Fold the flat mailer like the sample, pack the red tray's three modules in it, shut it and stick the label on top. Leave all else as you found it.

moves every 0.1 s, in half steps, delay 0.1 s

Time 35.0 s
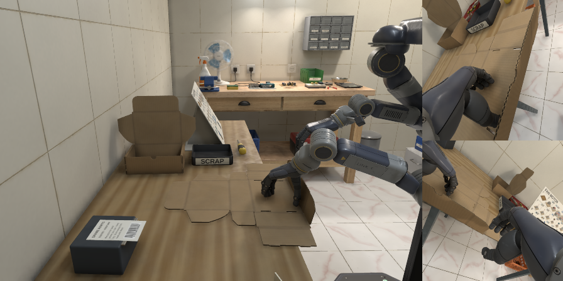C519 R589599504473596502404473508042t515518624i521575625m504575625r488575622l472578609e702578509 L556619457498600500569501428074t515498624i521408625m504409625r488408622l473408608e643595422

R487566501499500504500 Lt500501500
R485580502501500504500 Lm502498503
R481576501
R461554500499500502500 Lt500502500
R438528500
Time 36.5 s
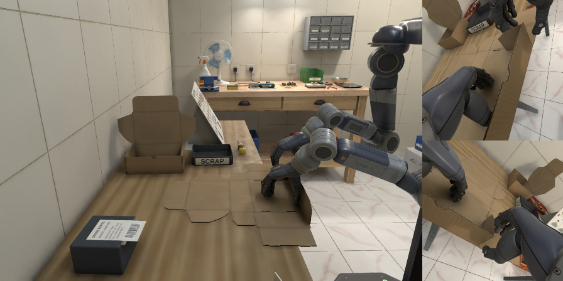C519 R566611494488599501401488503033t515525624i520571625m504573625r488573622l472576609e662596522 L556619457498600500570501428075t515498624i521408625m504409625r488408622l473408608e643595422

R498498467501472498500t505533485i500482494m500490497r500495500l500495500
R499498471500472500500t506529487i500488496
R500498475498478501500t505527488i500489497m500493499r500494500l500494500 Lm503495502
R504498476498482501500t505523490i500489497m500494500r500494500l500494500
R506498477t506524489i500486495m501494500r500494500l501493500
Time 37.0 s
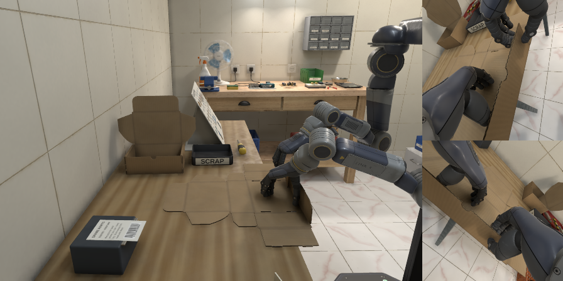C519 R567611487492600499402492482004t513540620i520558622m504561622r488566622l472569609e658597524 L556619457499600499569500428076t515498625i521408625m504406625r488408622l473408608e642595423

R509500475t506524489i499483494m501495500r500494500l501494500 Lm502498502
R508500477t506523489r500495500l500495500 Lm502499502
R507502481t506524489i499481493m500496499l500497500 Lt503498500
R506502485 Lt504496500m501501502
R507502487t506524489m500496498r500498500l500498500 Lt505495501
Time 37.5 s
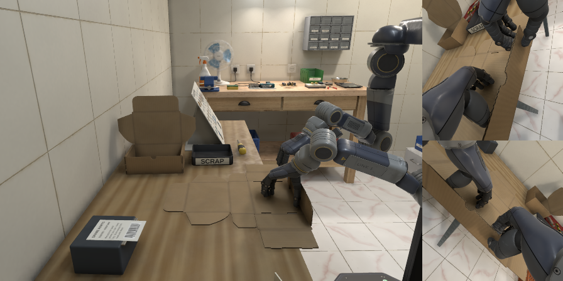C519 R568610485492600499403492478001t513541621i519559624m505555623r488558622l472560609e659596523 L556619457498600500569501428080t512502624i521409625m505405625r488408622l473408608e643595422

Rt506521490i502482493r500498500l500498500 Lt506495501m500502502
R503504488t504515494i502487496m500497499 Lt506494501i501498500m500503502
R496504491t501505498i501496499m500499500r500501500l500501500 Lt506494501m500504502
R491504494t500500499i499500500m500501500r500502500l500502500 Lt506493501
R488504499498508499500t500499500i499502500m500502500r500504500l500504500 Lt506493501m500505502
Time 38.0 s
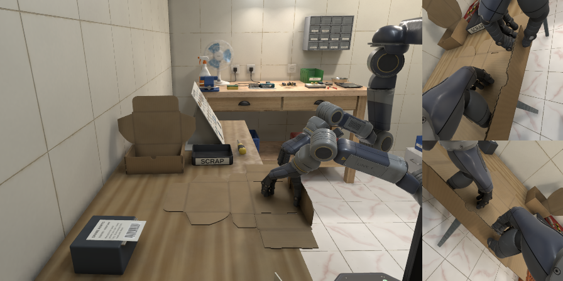C519 R568610484491600499403491478002t513540622i518559625m504555623r488556622l472558609e659596523 L556619457498600500569501428080t513501624i521408625m504405625r488408622l473408608e643595422

R486502507500518500500t501502499i499500500m500501500r500501500l500501500 Lt506493501i499501500
R484500514500522500500t501502499i500502500m500502500r500502500l500502500 Lt506493501m500506502
R484500521499524502500t500500499i499504500m500504500r500504500l500504500 Lm500507502
R486502529499524502500t499493500i501511500m500510501r500509500l499511500 Lm500508502
R489502532502524501500t499494501i502509500m500508502r500508500l500508500 Lm500509502
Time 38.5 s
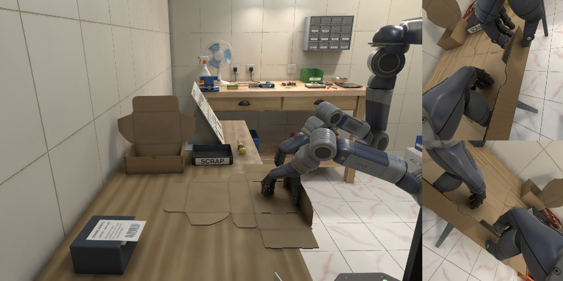C519 R566610486492600499401492492013t515533623i517562625m504558623r488560622l472562609e656597524 L556619457498600500569501427077t515498624i521408625m504405625r488408622l473408608e642595422

R493502533502520501500t499490501i503511500m500510502r500510500l500510500
R500500531500516500500t500491501i501504500 Lm500510502
R503500530t501491501i502502501m500507501r500506500l501506500
R504502526t501496500i501500500m500505500r500504500l501504500 Lm500510501
R505500522i501501500m500504500r500503500 Lm500511501
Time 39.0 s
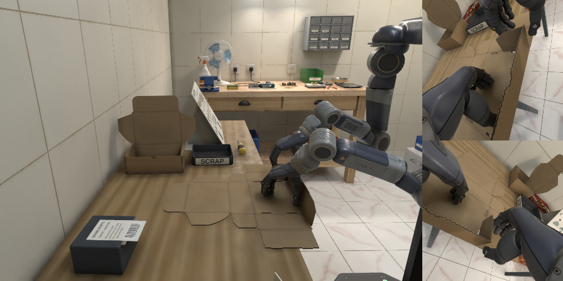C519 R565610494492600501401492508038t514519624i520574625m504571625r488572622l472575609e658597524 L556619457498600500569501427077t515499624i521408625m504406626r488408622l473408608e643595422

R504494518t500501500
R495458513499496502500 Lm500511501
R483428508499488504500 Lt504493501m500512501
R466446510496472509500 Lm501512501
R450482516493460513500
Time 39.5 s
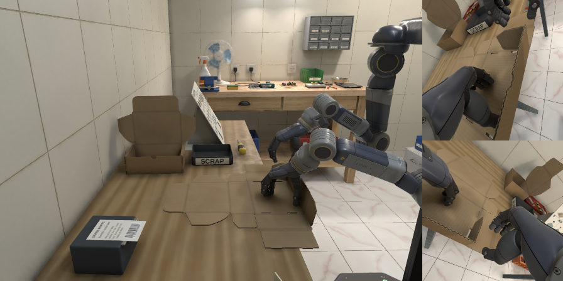C519 R564602499490599500401490504041t515519624i521575625m504575625r488575622l473577609e655597525 L556619457498600500568501427077t515499624i521408625m504406625r488408622l473408608e642595422

R441502520490454514500 Lm501512501
R439508519490452516500e478498521 Lt504492501m501513501
R439512521491454518500
R441514522492454516500
R439512519490452516500 Lt504491500m501514500
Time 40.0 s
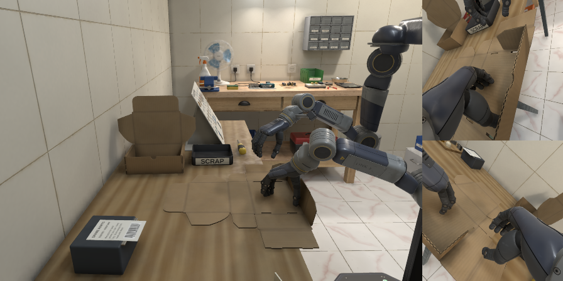C519 R550601503481597488408478468041t515519624i521575625m504575625r488575622l473577609e648596529 L556619457498600500569501427077t515499624i521408625m504406625r488408622l473408608e642595422

R439512521490452516500
R439512521492454516500
R441512520491454518500 Lm500514501
R441512520489452518500
R444510518492456516500 Lt503493501i501500500
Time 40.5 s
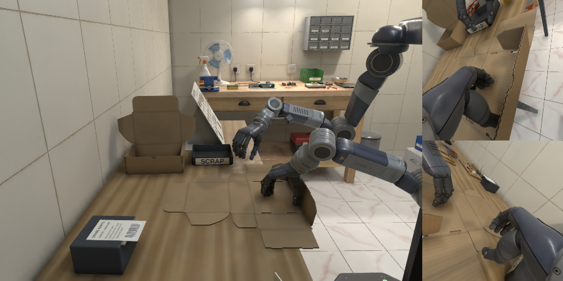C519 R532605508476592468438460432041t515519624i521575625m504575625r488575622l473577609e631590542 L556619457498600500569501427074t516497624i520408625m504409625r488408622l473408608e642595422

R464504509496474509500
R487500501497492503500 Lm501509501
Lt502495501m501508501
R503500497 Lm501507501
L512532493498500493500m501507501
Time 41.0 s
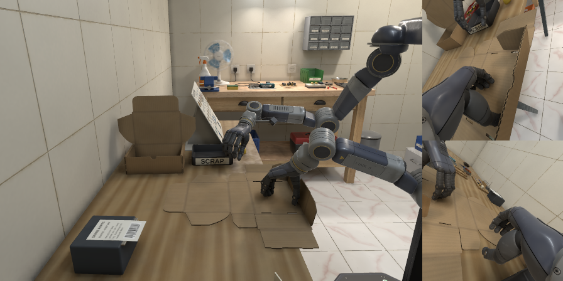C519 R524605511477588459456453423041t515519624i521575625m504575625r488575622l473577609e619583547 L556619457498600499569501427070t516495625i521408625m504411625r488408622l473408608e642595422

L514534493497500505500t501498500m501506501
R501502498501500502500 L514534493496500515500t501499500m501505501
R504508491501498511500 L517536492496500522500t500499500m500504502
R506514485501498521500 L514536493496500522500t500500501
R505520481500498525500 L510534492497500512500t500501500i499500500m500503502
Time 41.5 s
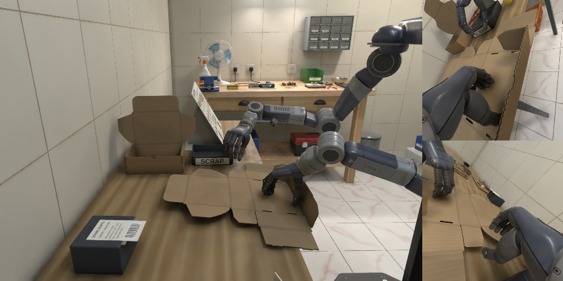C519 R524606510474588459458452423041t515519624i521575625m504575625r488575622l473577609e620584546 L556619457484599499568511428070t516495625i521408625m504412625r488408622l473408608e650596419

R503526480500498525500 Lm501502502
R497536479499498518500 Lt500503499
R494542476499498510500 Lt500503500m501501502
R494532469501500504500 Lt500504500m501500502
R498512468 Lt499504500
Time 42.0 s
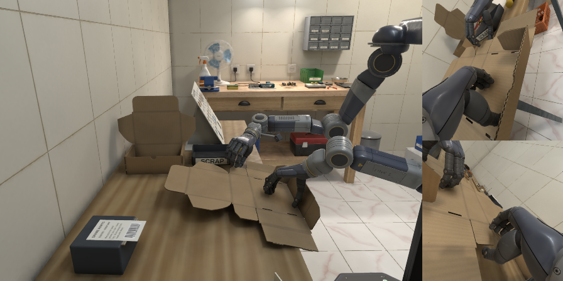C519 R524614505459581458470445422041t515519624i521575625m504575625r488575622l473577609e625588541 L557620457476597500567516428070t516495624i521408625m504412625r488408622l473408608e655597417

R504484476 Lt499505499m500499501
R508464486 Lt499506499m500498501
R511450482t501501500 Lm500497501
R511448474t502502500 L504532491496502493500t499507500
R507456467500498494500e496496507 L504530491495502486500i501500500m501496502
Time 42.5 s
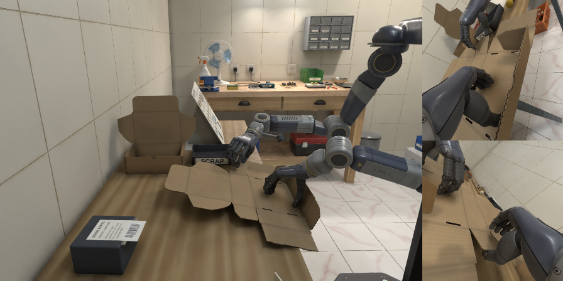C519 R525609499458581459469445422043t514517624i521575625m504575625r488575622l473577609e627589540 L557620458476597500568516428070t516495624i520408625m504412625r488408622l473408608e655597417

R498470460499500487500t502503500 L502530492497500481500t499507500m501495502
R488486458501500482500 L502528494498500477500
R486498451501500480500 L502528494497502472500
R483512448500500477500 L502528494496502468500m501495503
R483522446499500479500t501503499 L503528495495502470500i500502501
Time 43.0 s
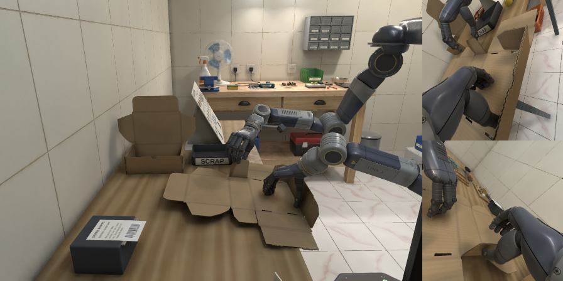C519 R524602489469586459463449422043t515518625i521575625m504575625r488575622l473577609e621586541 L556619457488599500569508428077t515500624i521407625m504410624r488408622l473408608e649596420

R488524449499500487500 L506528493497502479500t499502500
R498524454 Lt499501499i500501500m501494502
R501526463 Lm501493502
R502530469502500501500t500501500 Lt498500499i500500499
R499530479 L509530496m501493502
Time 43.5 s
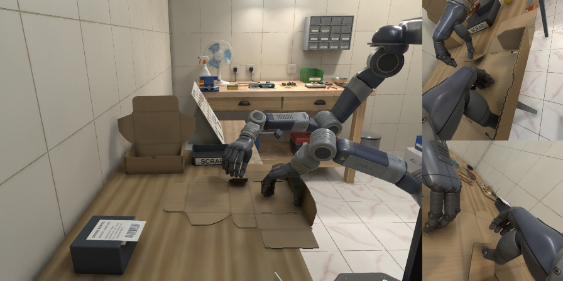C519 R522609476478588458458453422040t516520624i521575625m504575625r488575622l473577609e616584537 L556619457499600500569501428076t515500624i521409626m504409625r488408622l473408608e643595422

R500528485t500500501 Lt498500500
R500518492
R499504498 Lt498499501
R500490506 L509530498496502493500
R500472516t500498500
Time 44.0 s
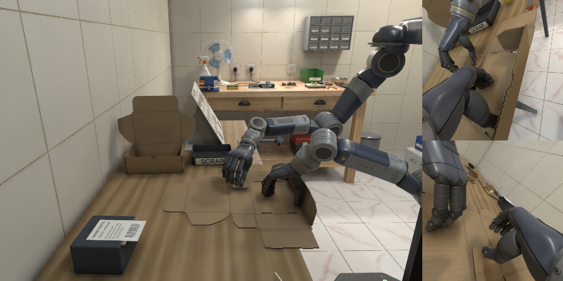C519 R522613473478588459458453422040t515520624i521575625m504575625r488575622l473577609e615584535 L556619457499600500569501428076t515499624i521409625m504409625r488408622l473408608e643595422

R498462531
R500466541 Lm500493502
R499476543 Lt498499500
R500484541e503496521
R499494537 L507530496
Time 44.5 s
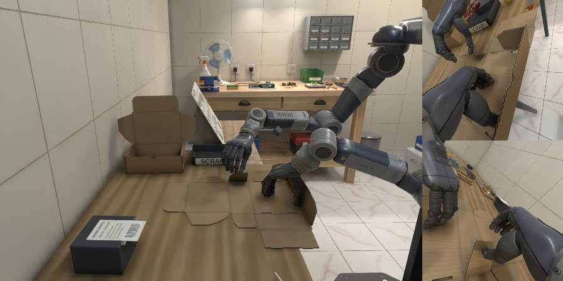C519 R522606480478588459458453422041t515519624i521575625m504575625r488575622l473577609e616584538 L556619457499600500569501428076t515499624i521409625m504409625r488408622l473408608e643595422

R500500531
R499504527 Lt499498500m501492502
R503502528
R516482543
R530464560
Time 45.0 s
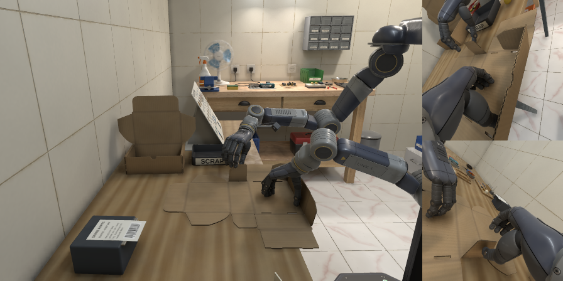C519 R523605490478588459458453422041t515519624i521575625m504575625r488575622l473577609e617584542 L556619457499600500569501428075t515499624i521409625m504408625r488408622l473408608e643596422

R552478569
R571502570
R577514570
R577516568
R579518568 Lt498498500
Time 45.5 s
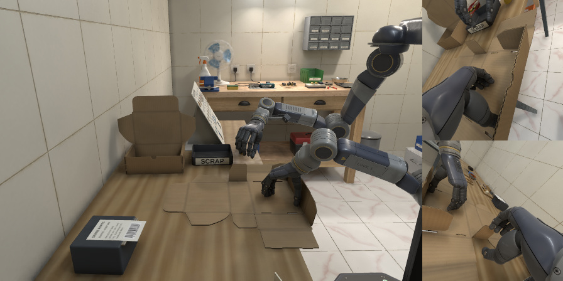C519 R538602508477588459458453422041t515519624i521575625m504575625r488575622l473577609e630589544 L556619457499600500569501428075t515499624i521409625m504408625r488408622l473408608e643596422

R579518568
R577518570 Lt498497500
R572518564
R546512539
Lm501492503
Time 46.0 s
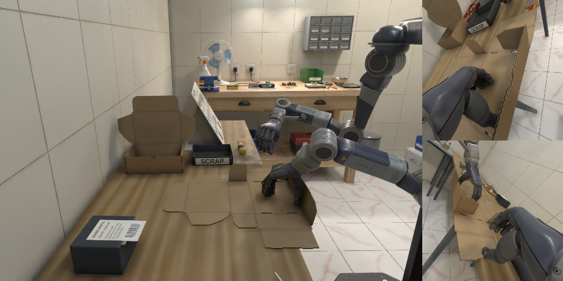C519 R559606527477588459458453422041t515519624i521575625m504575625r488575622l473577609e644594539 L556619457499600500569501428075t515498624i521409625m504408625r488408622l473408608e643596422

Lt499497501
hold
R498502499
R498502499498500499500
R499518498 Lm501492501
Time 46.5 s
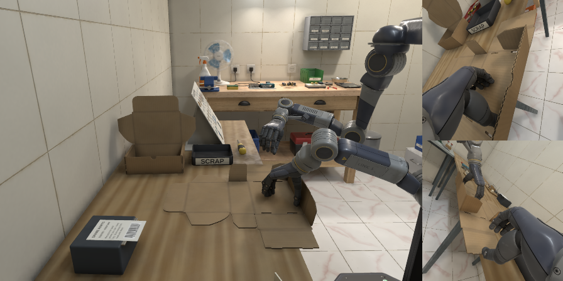C519 R561607528478589459458454422042t515519624i521575625m504575625r488575622l473577609e645594539 L556619457498600500569502428075t515498625i521409625m504408626r488408622l473408608e643596422

R498546493
R499566487
R499572481
R498548475
R498504467 Lm500493501
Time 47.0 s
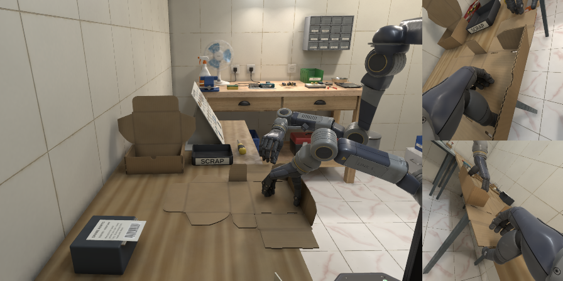C519 R561619526478588458458453422042t515519624i521575625m504575625r488575622l473577609e647595536 L556619457498600500569501428075t515498625i521409625m504408626r488408622l473408608e643596422

R498464468e510502494 Lt499498500
R500442475e505500503
R497434479t500501500 Lt499498499
R494434474 Lm501493501
R492438469t501502500
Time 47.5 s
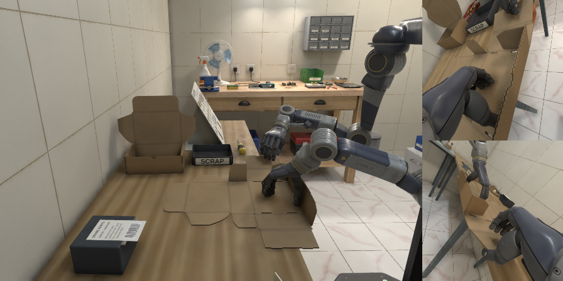C519 R561610519478588459458453422043t514517624i521575625m504575625r488575622l473577609e648595535 L556619457499600500569501428075t515498624i521409625m504408625r488408622l473408608e643596422

R489442464t501503500
R486446459
R486450453t500503500 Lt499498501m501494502
R485454448t500503500
R486460445
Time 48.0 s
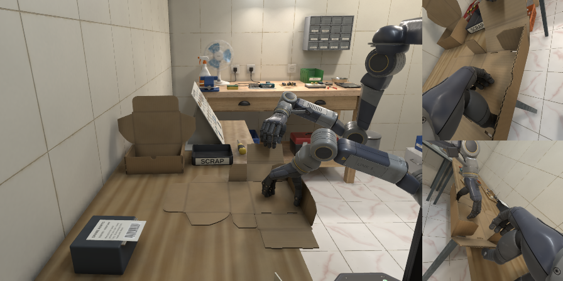C519 R558594509478588459458453422042t515518625i521575625m504575625r488575622l473577609e644594537 L557619457499600500569501428075t515498624i521409625m504407625r488408622l473408608e643596422

R485466440
R486472436 L507530498
R493488465
R503510521t500502499
R509528560
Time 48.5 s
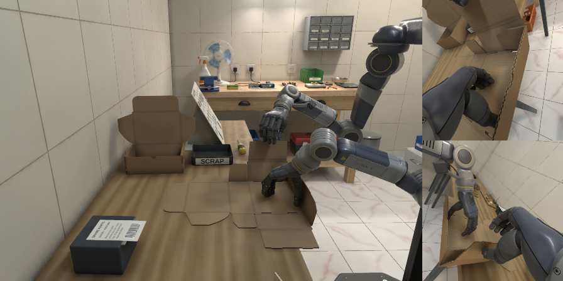C519 R555586495478588459458453422041t515519625i521575625m504575625r488575622l473577609e639593539 L556619457499600500569501428075t515498624i521409625m504408625r488408622l473408608e643596422

R513538568
R514546564t500501500 Lm501494502
R514552557 Lm501494503
R512552557t500499500
R509546562
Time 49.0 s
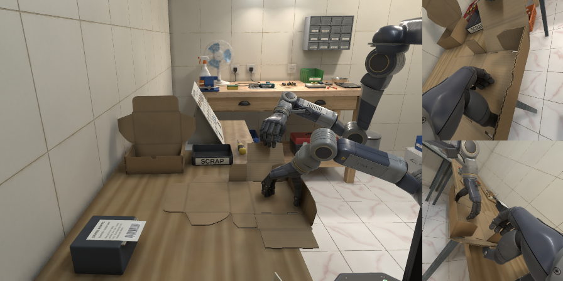C519 R559597511477588458458452423040t515520624i521575625m504575625r488575622l473577609e645595536 L556619457499600500569501428075t515498624i521409625m504408625r488408622l473408608e643596422

R505532551
R502514525
hold
Lt499497500
hold
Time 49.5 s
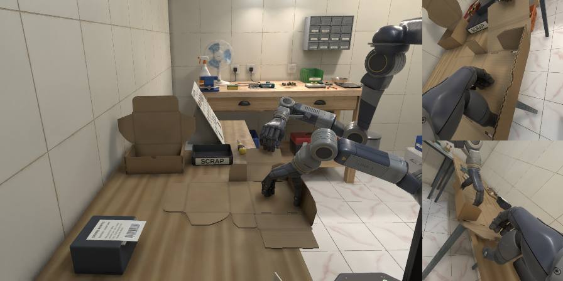C519 R560603521478588458458453422041t515519624i521575625m504575625r488575622l473577609e646595537 L556619457498600500569501428075t515499624i521409625m504408626r488408622l473408608e643596422

R501486504507504496500t500490500i500509500m500509500r500509500l500509500 L502510499
R505458514518510488500t500483500i500517500m500517500r500515500l500514499e495494519 L492472498
R507440514525516484500r500515500e486490531 L486432498t500500501m500495501
R509438506527518484500t500491500 L488402499t501502500m499502498e441482528
R504456476522514485500l500503499 L503400497498498499500t501492500i500510501m499502498r500508500l500509501
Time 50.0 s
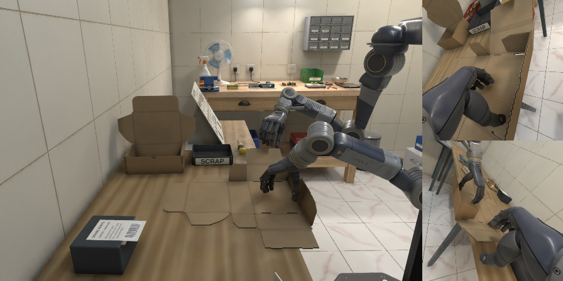C519 R561596524482594470450465421069t515505624i521590625m504589625r488589622l473590609e644594541 L555612457501600499569498427076t514496625i521409625m505402628r488408622l473408608e638594424

R493484434518512488500 L513406489499492502500i500514500m500507498r500512500l500512501
R482504404515510490500 L528432472503480505500t500490499i500513500m500510499r500512500l500512501
R480510394513510491500l500501500 L545470454506468510500t500490500i500505500m500511500r500506500l499504500
R480510395511510490500 L560498443507460514500t500497500i500504500m500512500r500505500l500503500
R482510396511510490500 L565508443507456514500t500497500m500511500r500504500l500502500
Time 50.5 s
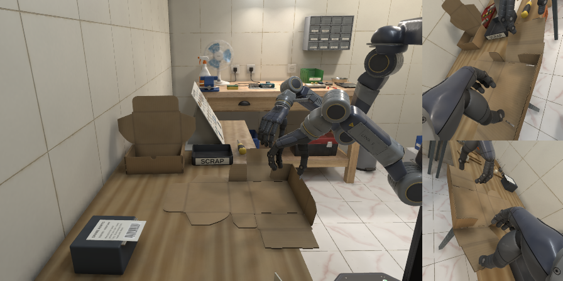C519 R558592507491599488438485423075t515502624i521592625m504592625r488592622l473593608e637592542 L559593451497600500578502438053t515486624i521422625m504414625r488420622l473420609e635594426

R481510398511510490500 L563508442505456514500t500498500m500505500
R481512398511508490500 L561508442505456514500t500501500m499500500
R481522406510508492500 L563510442506456516500t500491499i500505500m500501500
R486538420510508494500 L562510444506456516500t500498500i499500500m500503500
R496560445505506495500e494500484 L562514446505458514500t500491499i500504500
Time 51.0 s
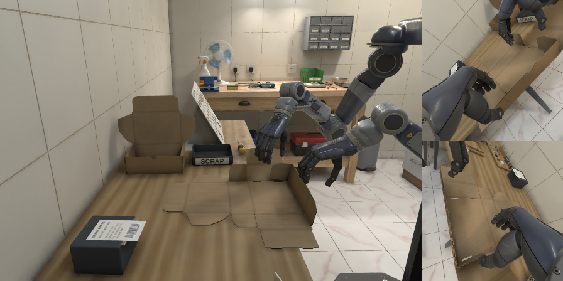C519 R553595483499600498431498427075t515502624i521592625m504592625r488592622l473593608e621587539 L574594437484599502595516472045t515484624i521425625m504422625r488424622l473422609e669595411

R508582477e531516492 L556524451505460512500t500503500i500497500
R517586498 L542524467504472509500
R524576504499500502500 L520514487i500497500
R522562504 L505504497500496500500
R516550502
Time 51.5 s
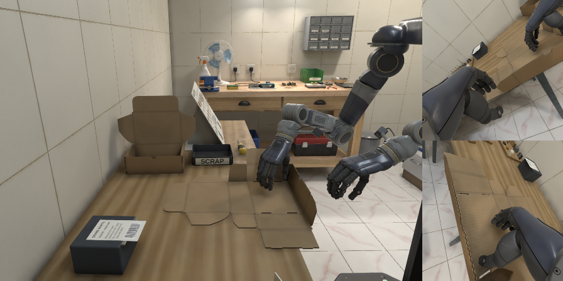C519 R555615473502600502429503430075t515502624i521592625m504592625r488592622l473593608e628591535 L587599425472596499596528504041t515481624i521425625m504425625r488424622l473422609e696582400

R510534501 L502502501500500500500
R510532501
Ri501499501m500500502
Rt501499501
R508532502i502499501m501500502
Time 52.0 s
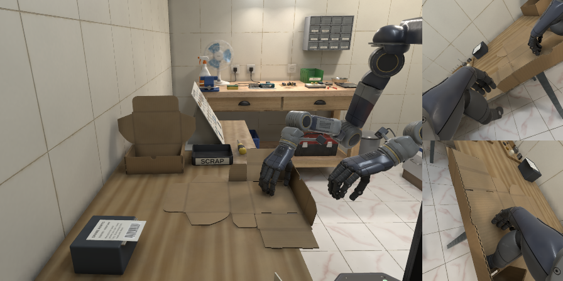C519 R556619473498600500428499430075t514503624i520592625m503592624r488592622l473593608e634593534 L588599425472596499596528505042t515482624i521425625m504425625r488424622l473422609e696582400

Rm501501502
Rt502499500
L496500501
L494500500
hold
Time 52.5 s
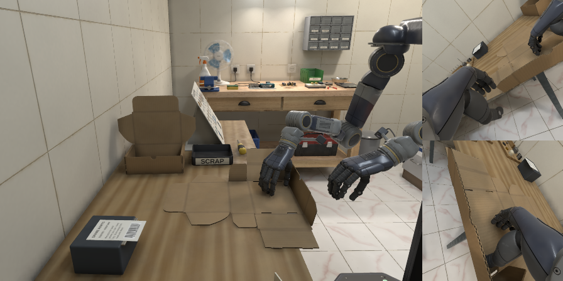C519 R556619473498600500428499430074t515503625i521592626m504592625r488592622l473593608e634593534 L587599425472596499596528505042t515482624i521425625m504425625r488424622l473422609e696583400

Rt501498500i502499500m500501502
hold
L498506499
Rt502498500 L494532500499500502500
Rm500502503 L487562501
L485578500499500504500
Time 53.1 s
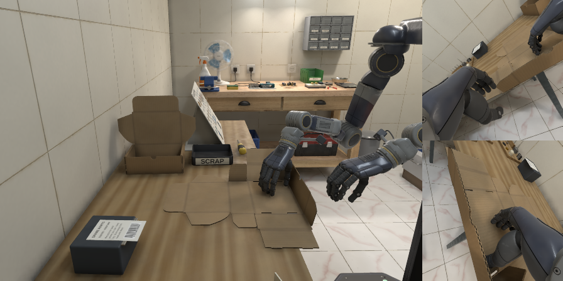C519 R556619473498600500428499430074t515502624i522592625m504591625r488592622l473593608e634593534 L587600425472596499596528505042t515482624i521425625m504425625r488424622l473422609e696582400

Ri500499500 L479576501501500504500
L458554501
Ri499500500 L437528502
Ri499501500m501503502 L441506505499500496500
L452490508501500490500
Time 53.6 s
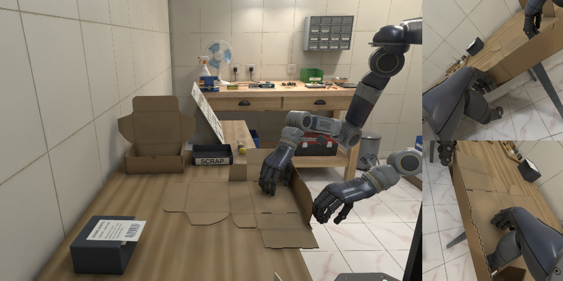C519 R556619473498600500429499430074t514502624i522591625m504591625r488592622l473593608e634593534 L578618425470595499595530505042t515482624i521425625m504425625r488424622l473422609e692586403

L461480515502500486500m500499500
L463478521500500485500
Rt503497500 L467480531500500485500
L471480538500502485500t500498500i500501500m500502500r500502500l500502500
Rm501504502 L479482542499506487500t500493500i500503500
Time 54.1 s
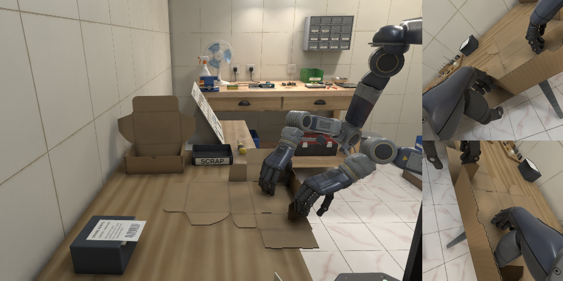C519 R556619473498600501429499430074t515502624i521592626m504591625r488592622l473593608e634593534 L567614429481598499598519505042t515482624i521426625m504425625r488424622l473422609e673594409

L485488542499512487500t501484498i500508499m500504499r500504500l500504500
L492494539501520490500t502473493i500514497m500508498
L497496536502526494500t503472490i500516496m500510497r500505500l500505500
L500498533501528498500t505476491r500507500l500506500
Rm500505502 L500496533502528501500t509473490i500511497m500507499r500508500l500507500
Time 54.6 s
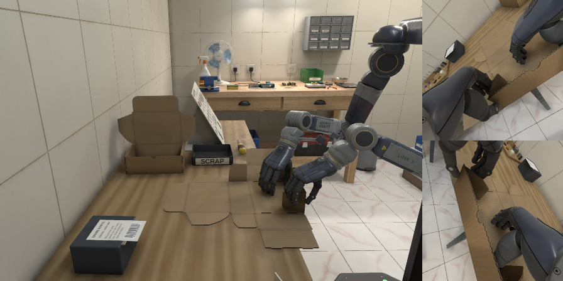C519 R556619473498600501429499430074t515502624i521592626m504591625r488592622l473593608e634593534 L565611439491600500599509494021t511470623i521436624m504431624r488428622l473426609e661596414

L501498527502522501500t507476490r500505500
Rm501506503 L500498523501516502500t505474488i500508497m500506499r500505500l500505500
L503498521t504477489
L505498522502504501500t505474488i499513495m500505499r500505500l500505500
Rm502507502 L507500522t506474488i499515495r500503500
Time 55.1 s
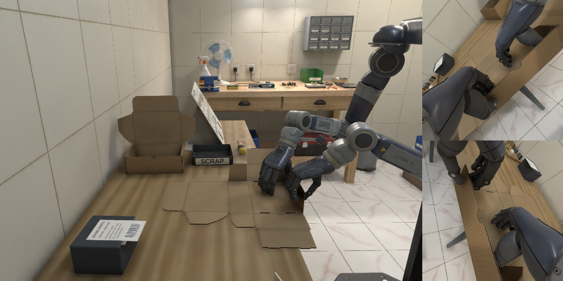C519 R556619473498600501428499430074t515502625i521592625m503591625r488592622l473593608e634593534 L566611443492600502597508475004t512461621i521442623m504441622r488437622l472435609e661596414

L507500522t507473487i500518493m501504499r500503500l500504500
L505500520t507472486i500521492m501505499r500503500l500504500
Rm502508502 L506500518t507472487r500503500
Rm502509502 Lt506474487r500503500
L501502513t505481492i504516494m500504499l500501500
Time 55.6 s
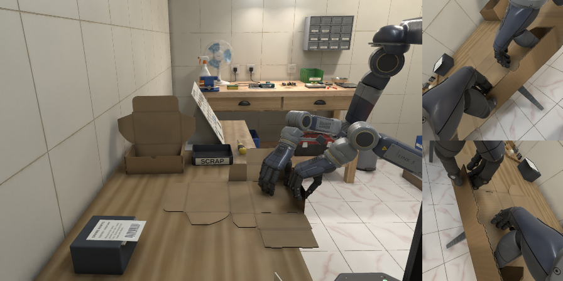C519 R556619474498600501428499430075t514501624i521592625m504590625r488592622l473593608e634593534 L568611445492600502596509475001t511459621i516441624m504445622r488443622l472442610e662596414

Rt503499500 L495502511t502493497i502505498m500501499r500499500l500499500
Rm502510502 L490502508t500500499i500500499m500500499
L486502505502494501500t500500499i499499500m500498500r500497500l500497500
Rm501510502 L483502495500482500500t501497499i499499500m500499500r500499500l500499500
Rm501510502 L483500487500476500500t501496499i499498500m500498500r500498500l500498500
